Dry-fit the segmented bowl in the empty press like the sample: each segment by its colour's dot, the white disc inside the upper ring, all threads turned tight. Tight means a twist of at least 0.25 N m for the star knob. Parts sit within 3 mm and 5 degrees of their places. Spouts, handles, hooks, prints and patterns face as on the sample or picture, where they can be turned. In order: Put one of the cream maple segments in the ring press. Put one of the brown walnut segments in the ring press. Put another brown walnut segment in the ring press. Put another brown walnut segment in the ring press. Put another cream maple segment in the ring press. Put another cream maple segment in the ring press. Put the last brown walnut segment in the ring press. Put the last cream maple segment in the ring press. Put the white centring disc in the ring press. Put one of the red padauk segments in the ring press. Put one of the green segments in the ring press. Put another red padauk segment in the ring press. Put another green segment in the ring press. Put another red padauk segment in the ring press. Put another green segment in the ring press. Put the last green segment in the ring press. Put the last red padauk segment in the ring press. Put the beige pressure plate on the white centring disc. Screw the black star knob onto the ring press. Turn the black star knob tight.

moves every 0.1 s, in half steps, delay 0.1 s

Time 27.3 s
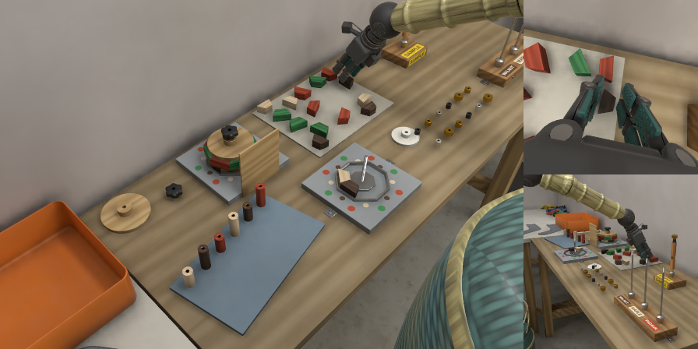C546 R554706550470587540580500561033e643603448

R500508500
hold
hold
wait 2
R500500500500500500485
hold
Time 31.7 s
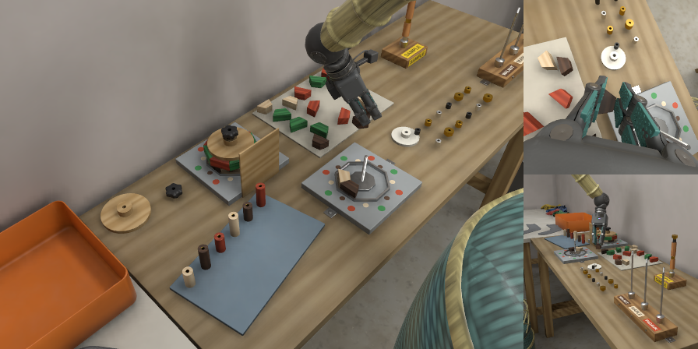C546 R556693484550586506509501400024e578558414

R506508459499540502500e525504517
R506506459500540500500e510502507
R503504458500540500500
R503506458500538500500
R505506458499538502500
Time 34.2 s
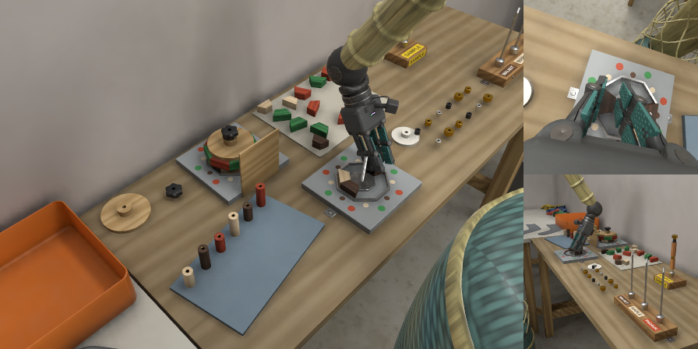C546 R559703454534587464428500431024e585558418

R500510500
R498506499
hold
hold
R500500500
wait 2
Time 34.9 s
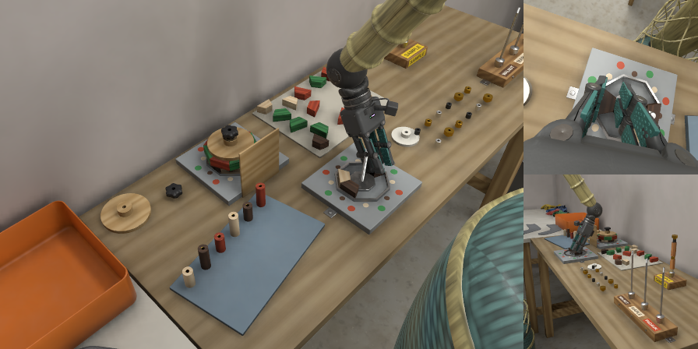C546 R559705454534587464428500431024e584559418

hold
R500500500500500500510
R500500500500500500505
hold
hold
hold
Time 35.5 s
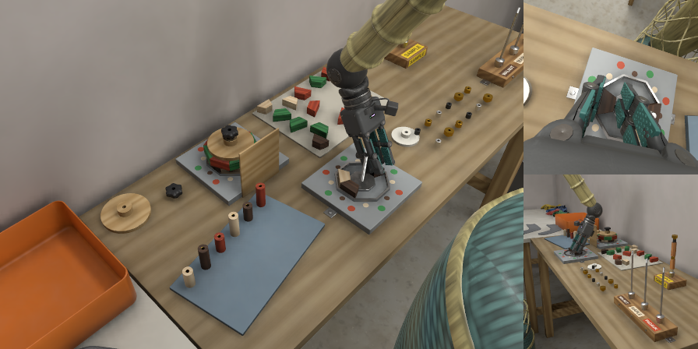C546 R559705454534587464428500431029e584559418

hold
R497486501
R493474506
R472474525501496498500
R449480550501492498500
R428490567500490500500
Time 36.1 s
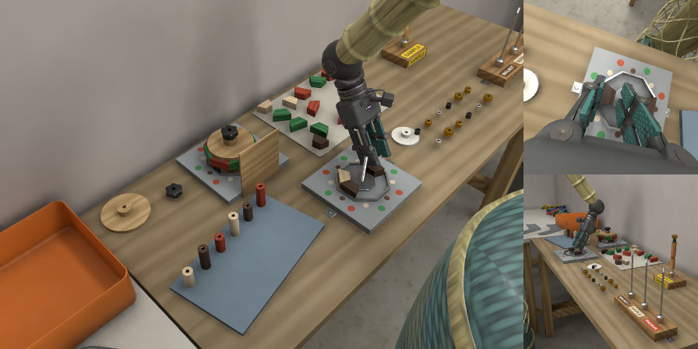C546 R555700458535587465429500429029e584558417

R421496575500490500500e478560536
R420502577500490500500e487574547
R422506576500490500500e476576537
R434514563500490500500e474572530
R449518544502492501500e493564532
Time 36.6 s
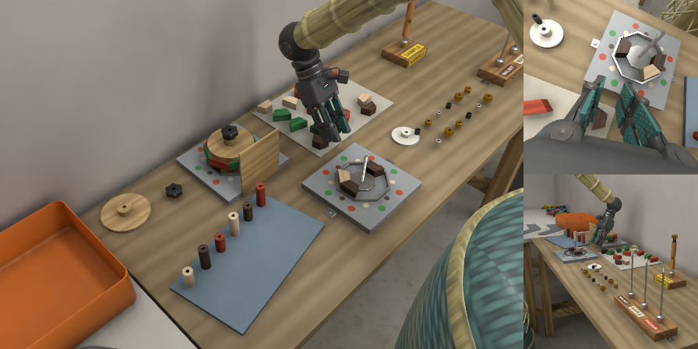C546 R535700478539586468436500423029e577575426

R475518524e505542524
R494516508
hold
hold
R500500500
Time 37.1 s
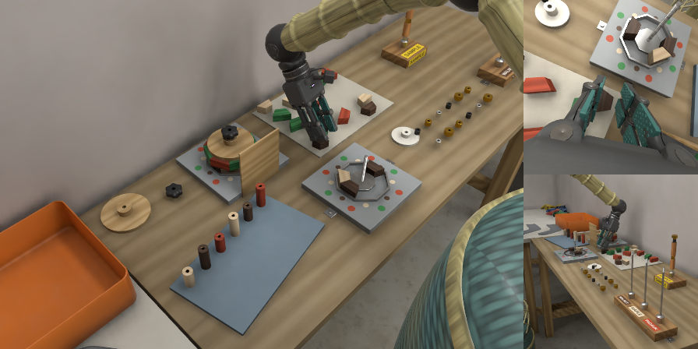C546 R530703482539587469438500422029e576584430

hold
hold
R500504500
R500508500
R500510500
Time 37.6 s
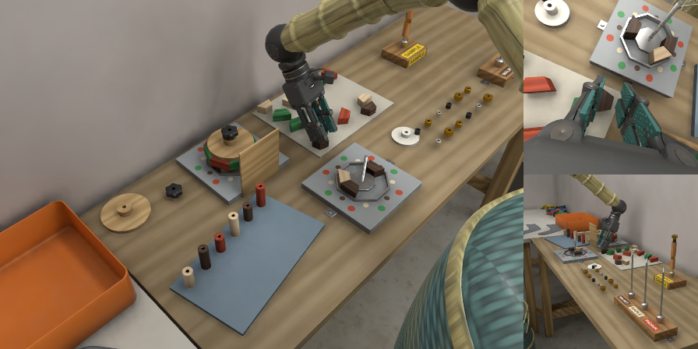C546 R530704482539587469438500422029e576585430

R500510500
R501510498
R501510498
R500510500
R500510500
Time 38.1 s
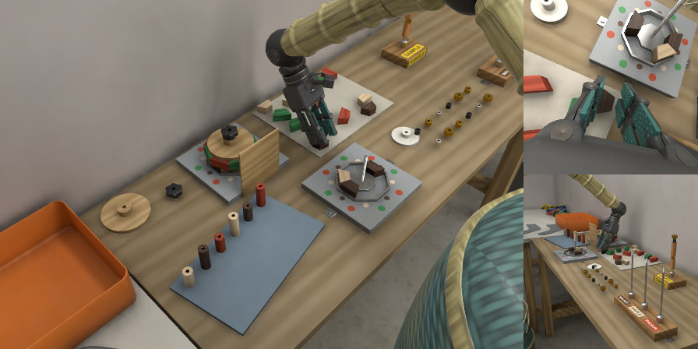C546 R530707482539587469438500422029e575586431

R500506500
hold
R500500500
hold
R500500500500500500489
hold
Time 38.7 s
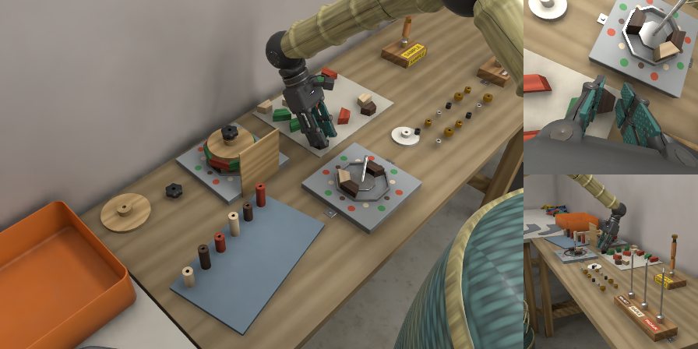C546 R530708482539587469438500422029e575587431

hold
hold
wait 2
R500478500
R501456498500502500500
R507444488500514500500
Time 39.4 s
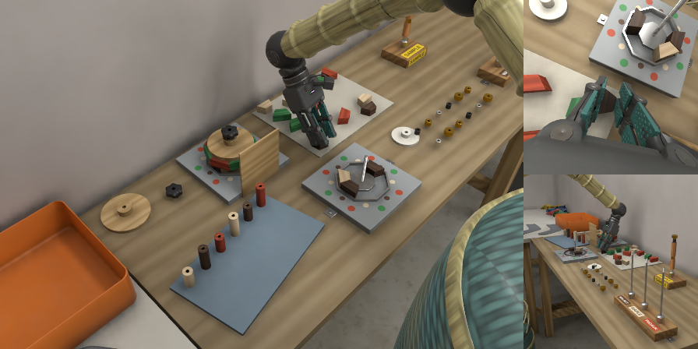C546 R530707482539587469438500422024e575586431

R516444477500528500500
R521448470499538502500
R523454466497540501500
R524460463498540499500
R527462462498540499500
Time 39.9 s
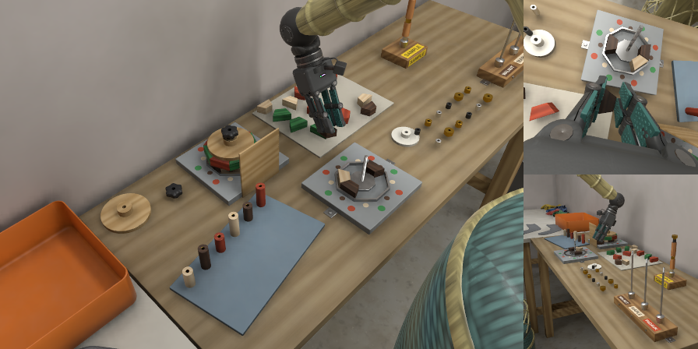C546 R534693476530587461421500439024e583573427

R529464458500542500500
R529466456500542500500e553448481
R528466455500540500500e554448479
R528470455497538501500e550450475
R530472454497540501500e547450472
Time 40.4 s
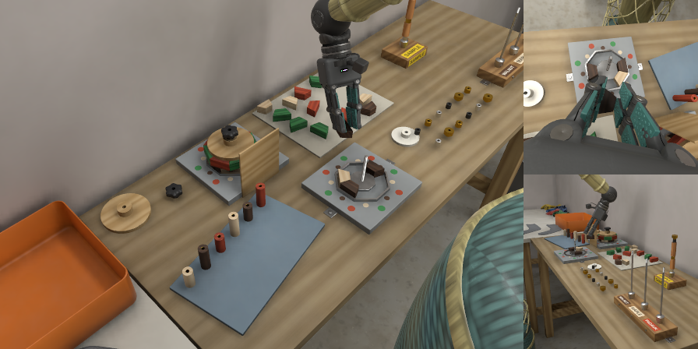C546 R541683465514587453404500473024e595559422

R531474452500540500500e547450470
R531476452500540500500e547450466
R530482450500540500500e545454465
R531490448500540500500
R531498448500540500500
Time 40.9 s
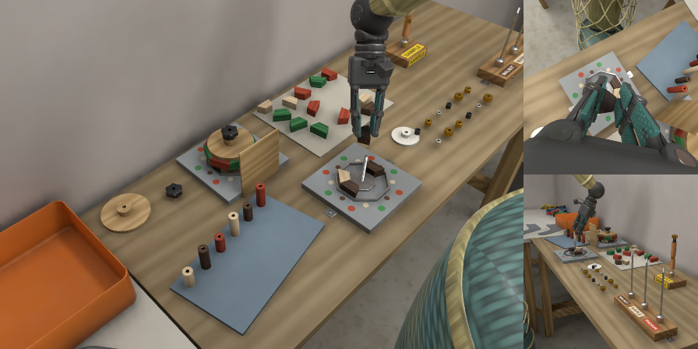C546 R549677452495587451400500509024e608545413

R529512452500538500500
R525528456498538499500
R516544468500538500500
R511554479500540500500
R505558487500540500500
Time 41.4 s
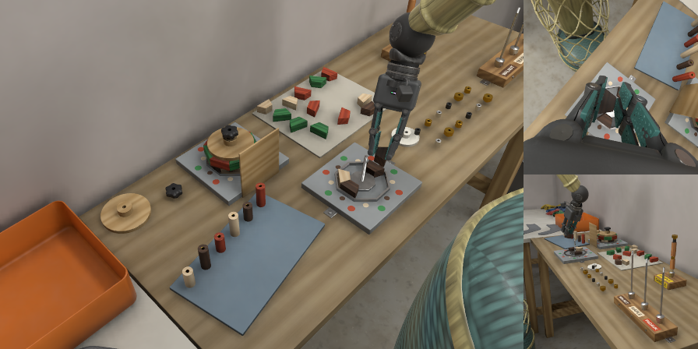C546 R556682440478587455410500544024e617539408

R502558494500538500500
R498556499502534501500
R497552501502528501500
R497538501
R497522503500504500500
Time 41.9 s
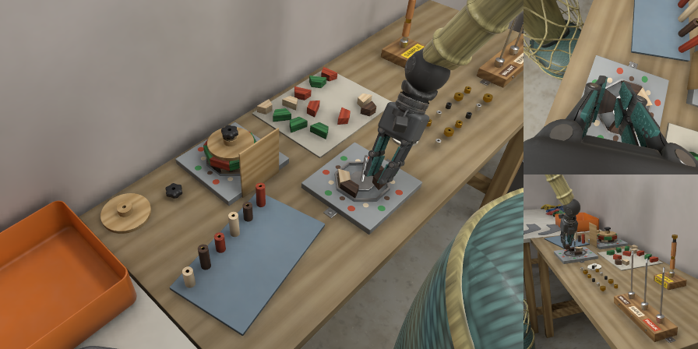C546 R556698438465587465430500571024e620545415

hold
hold
hold
hold
R500500500
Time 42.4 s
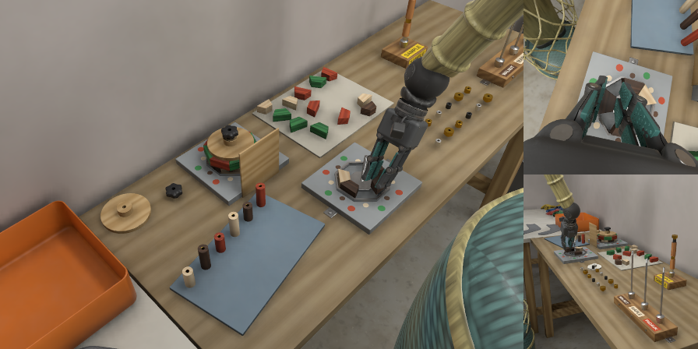C546 R556701439464587465431500572024e620547417

R500504500
R500508500
R498510499
R498510499
R498508499
R500508500
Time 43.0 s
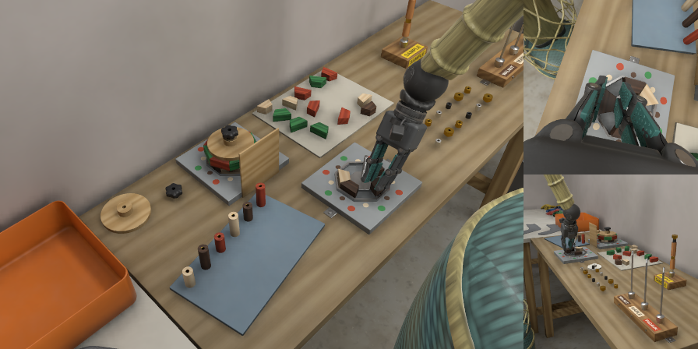C546 R556703439464587465431500572024e619548418

R500510500
R500510500
hold
hold
R500500500502500501510
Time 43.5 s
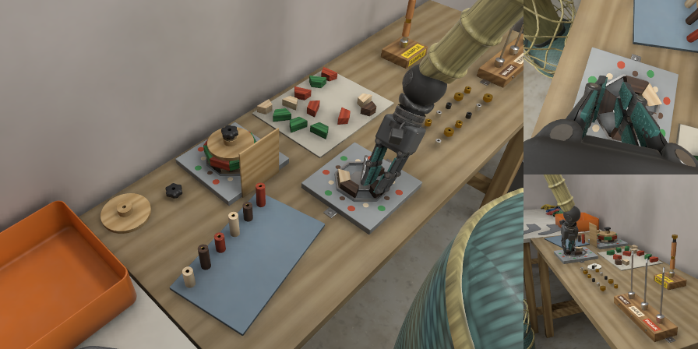C546 R556705439464587465431500572024e619550420

R500500500500500500505
R500500500500500500500
hold
hold
hold
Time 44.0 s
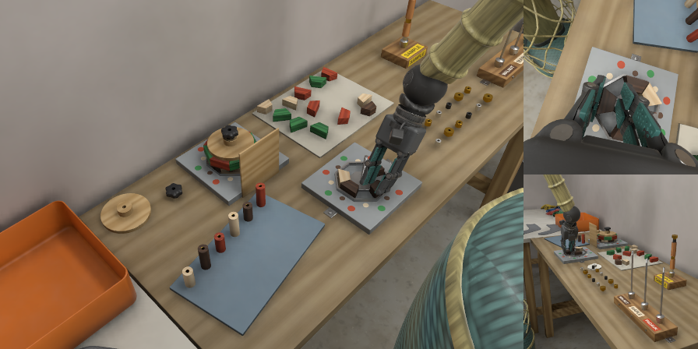C546 R556705439464587465431500572029e620550420

R501480498
R500458500
R499426502
R498406504
R497394512
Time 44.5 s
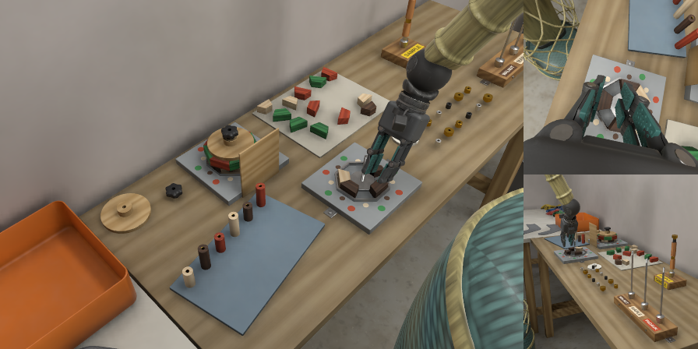C546 R556693439464587466431500572029e621544414

R494394519
R491400531
R488404543500502500500
R481416559
R473430573
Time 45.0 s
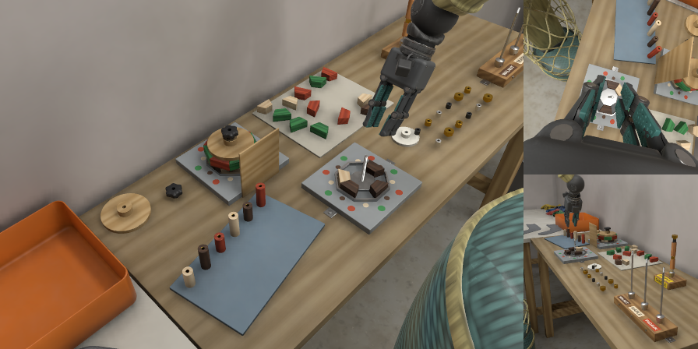C546 R554666447464587466431499573029e621531398

R463456588
R455480596
R451504596
R448520593
R443534589500502500500
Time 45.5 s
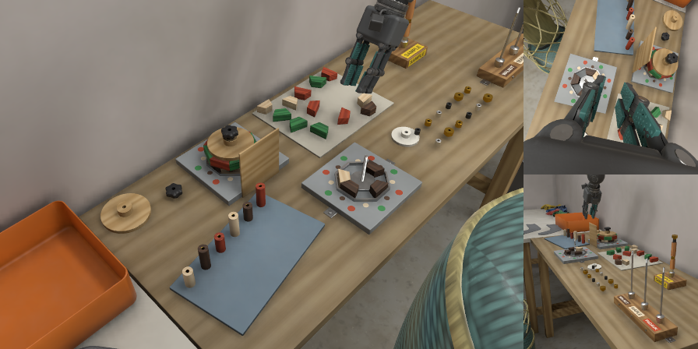C546 R543659470464587466431500573029e613536404

R440542585
R441550579
R439554576501502503500
R437558571
R434562570
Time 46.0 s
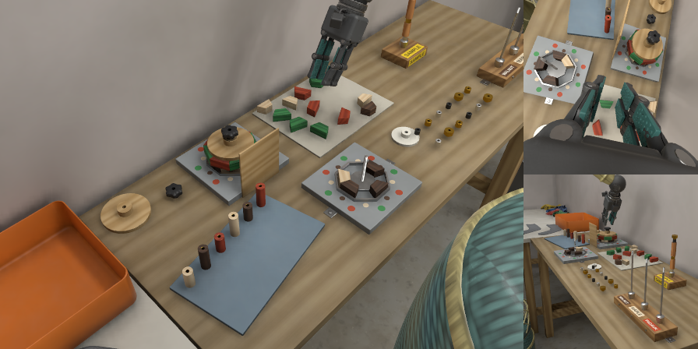C546 R528670492464586465432501573029e599556421

R432564564
R431566560
R432566558
R431568556
R429568550
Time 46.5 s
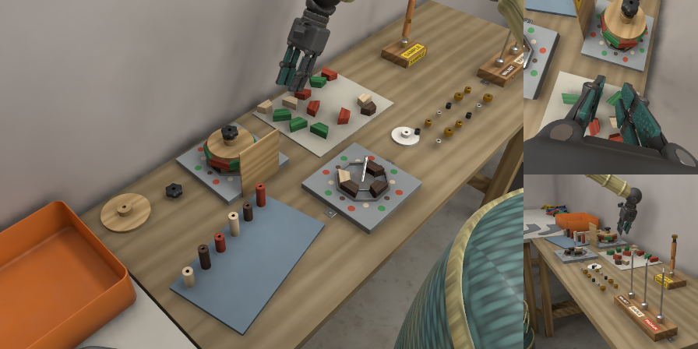C546 R510686509464587465432501573029e585582433

R427568543
R438560533
R456548523
R477532512
R493522506
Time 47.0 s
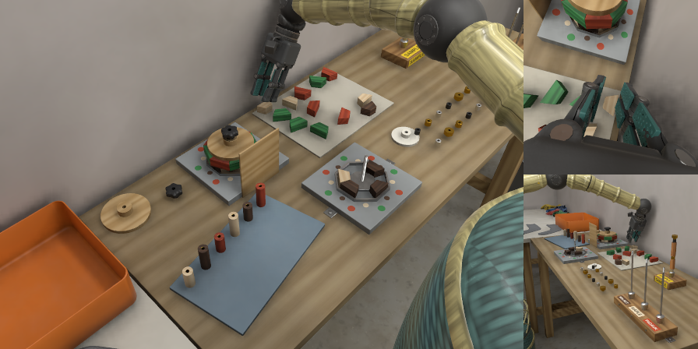C546 R495701518464587466432501574029e573612439

R499510502502502501500
R498504499
hold
hold
R500500500499500502504
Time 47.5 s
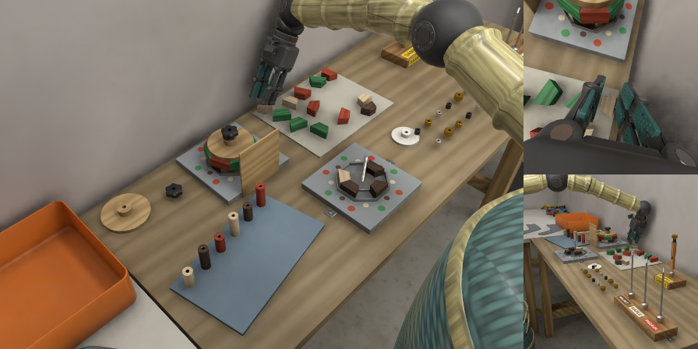C546 R495703519463587467433500574029e572615439

R502504501501500503500
R501508503503502503500
R500510504505502504500
R498512504
R499512502504500502500
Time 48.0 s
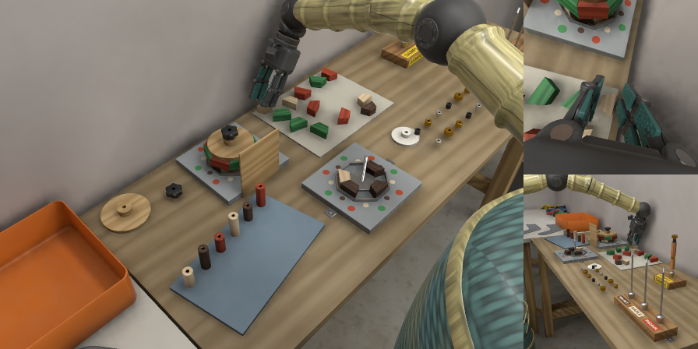C546 R495705519461586469434497575033e573614439

R500512500502500501500
R500508500
R500510500
hold
R500502500
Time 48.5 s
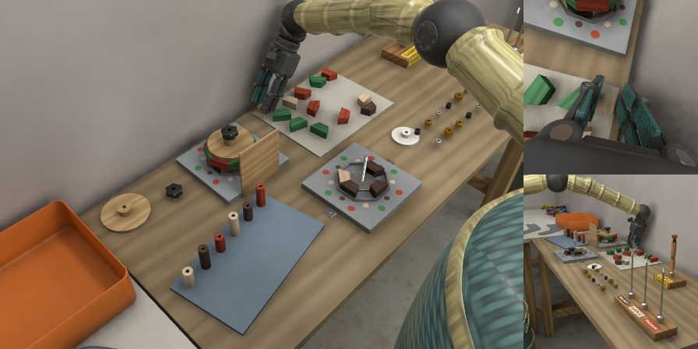C546 R495708520460586469434496575033e573615440

hold
hold
R500500500500500500485
hold
hold
hold
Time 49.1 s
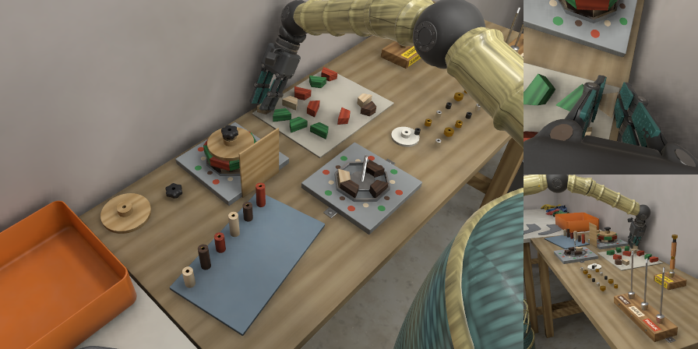C546 R495708520460586469434496575024e573616440

hold
hold
R500482500
R502464496
R515460485500504500500
R528470469498510499500
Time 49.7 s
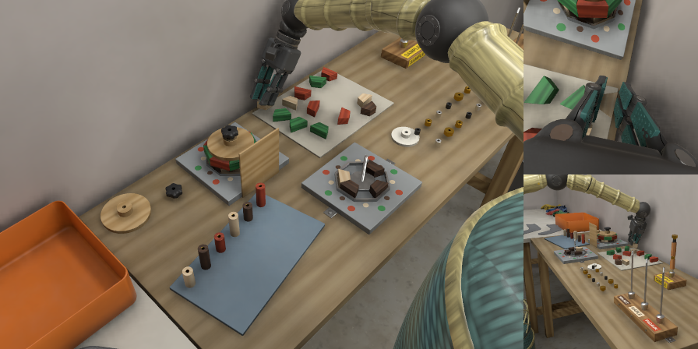C546 R495704519460587470434496575024e574612439

R545476454498518499500
R559482438498522499500
R569482429498526499500
R573484425499528497500
R574488423499530497500
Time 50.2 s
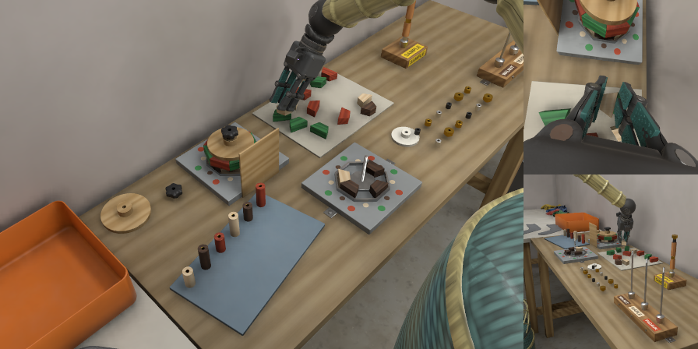C546 R509698504455586478450496586024e585583434

R575490421496530498500
R575490421496528498500
R573492420496528498500
R573494420496528498500
R572494422496528498500
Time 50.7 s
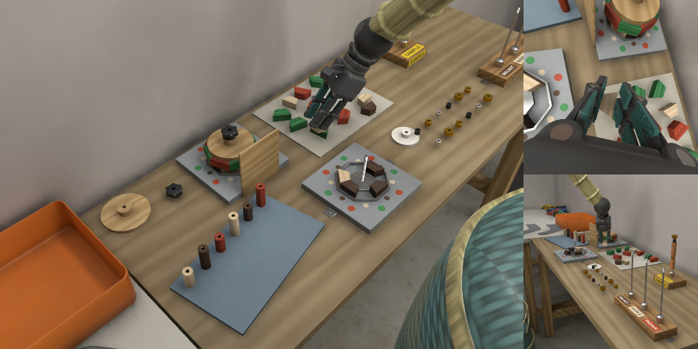C546 R529696482451586490476498597024e601558424

R572496422498530499500
R570498421498530499500
R557504431496522498500
R543510449496514498500
R523514471498508499500
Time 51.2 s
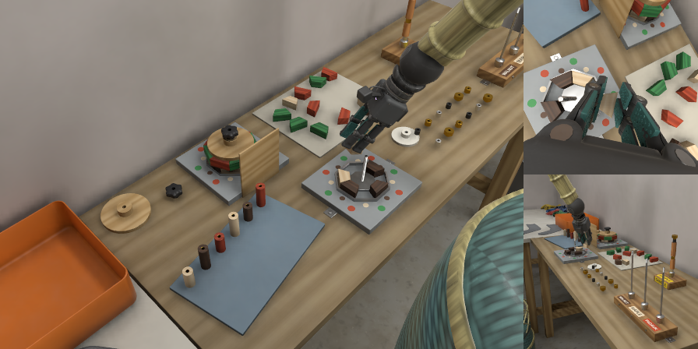C546 R546695462450586500500500600024e620546416

R509514489
R501510498
hold
hold
hold
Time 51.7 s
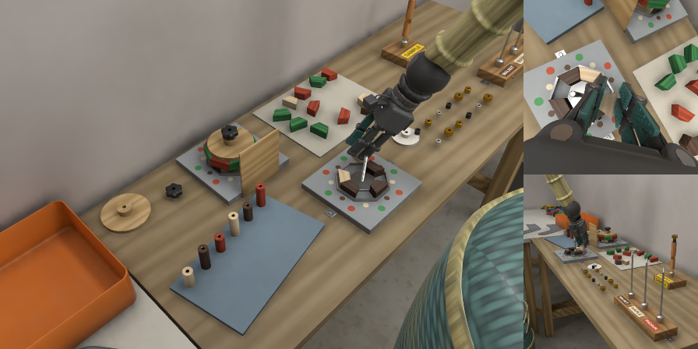C546 R548698460450586501502500600024e625547417

R500502500
R498504499
R496508498
R497508497
R497508497
R497508497
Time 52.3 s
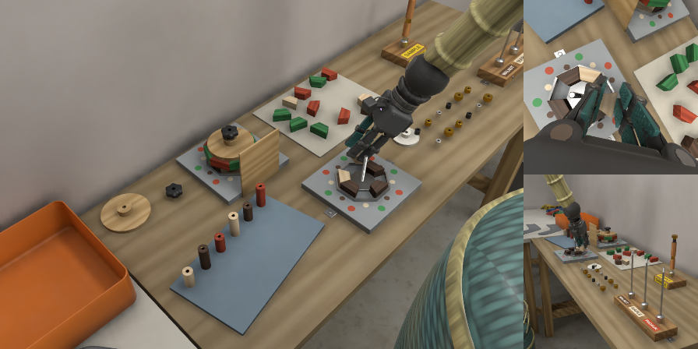C546 R548699460450586501503500600024e625548418

R500510496
R500510496
R500508496
R499508497
R499508497
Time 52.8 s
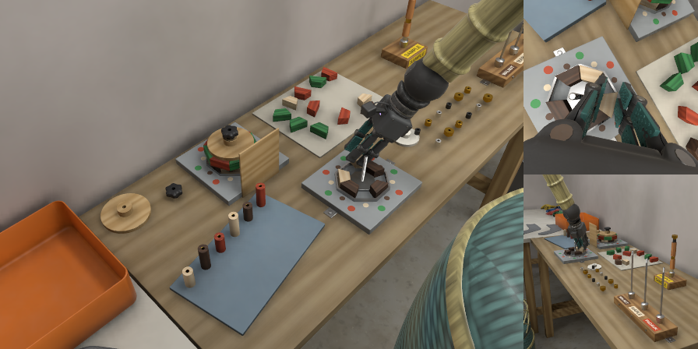C546 R548702459450586501502500600024e625550420

R501510498
R501510498
R500510500
R500508500
hold
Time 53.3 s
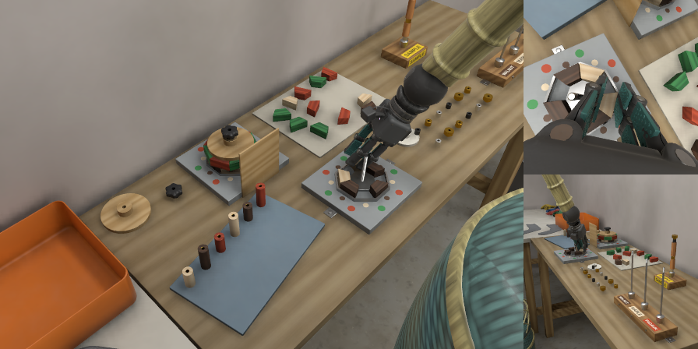C546 R548704459450586501502500600024e626552422

hold
R498502499500500500510
R498502499500500500505
hold
R500498500
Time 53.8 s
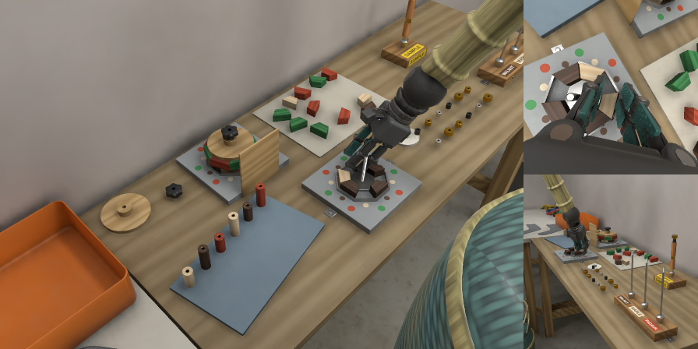C546 R548705458450586501502500600029e626552422

hold
hold
hold
R499488502
R495474511
R481474535500508500500
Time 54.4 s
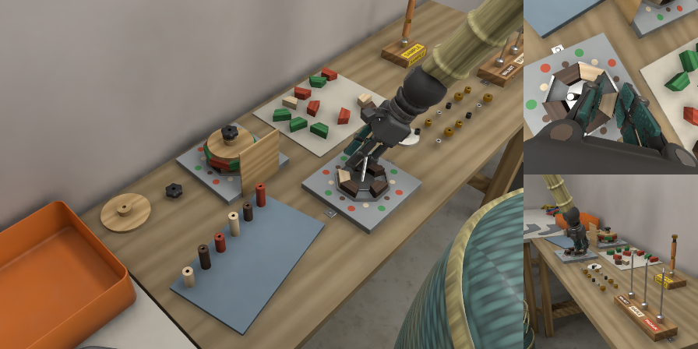C546 R548704459450586501502500600029e626552421

R465482563500516500500
R453490586500520500500
R450492598500524500500
R449494600502526501500
R448496597502526501500
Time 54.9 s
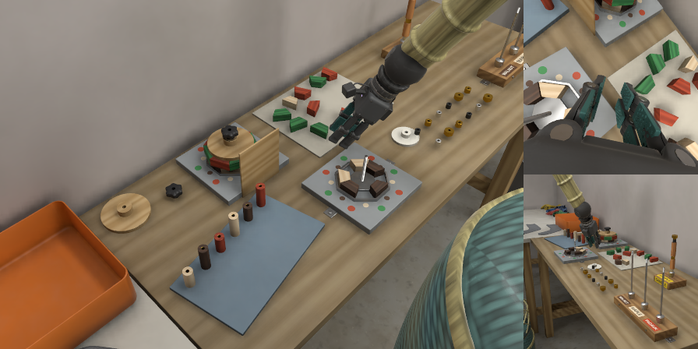C546 R538700476450587508517501599029e611551420

R447498599502526501500
R447500599503526499500
R447502599503526499500
R445502599502526501500
R447504599502526501500e421558508
